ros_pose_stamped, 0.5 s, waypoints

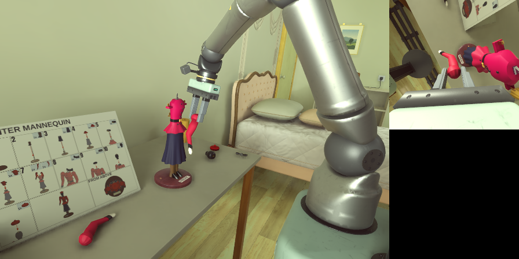R 498 -72 279, 11 15 -98, 94 -33 6, 33. Base. Camera 74 651 487, 49 -82 -29, -85 -52 7
pose: {position: {x: 0.4979, y: -0.0724, z: 0.2793}, orientation: {x: -0.812, y: -0.576, z: -0.090, w: 0.029}}
gripper: {position: 0.0330}
base: {forward: 0.0000, left: 0.0000, turn_left: 0.000}

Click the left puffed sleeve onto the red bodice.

pose: {position: {x: 0.5181, y: -0.1362, z: 0.3556}, orientation: {x: -0.833, y: -0.535, z: 0.060, w: -0.130}}
gripper: {position: 0.0293}
base: {forward: 0.0000, left: -0.0001, turn_left: 0.000}
